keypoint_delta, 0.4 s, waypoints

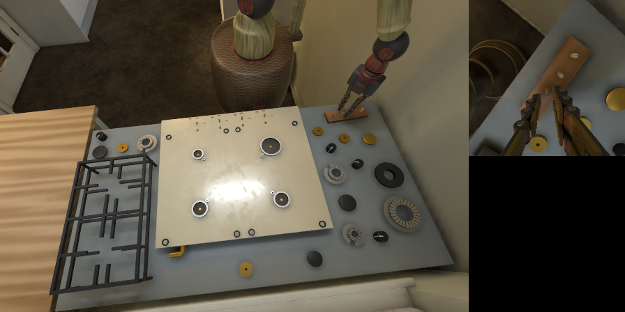R 416 690 524, 0 100 0, 72 0 -69, 20. Base. Camera 747, -3 91 42, 100 4 0

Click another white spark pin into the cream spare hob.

R500515499515500487486500515 B500500500
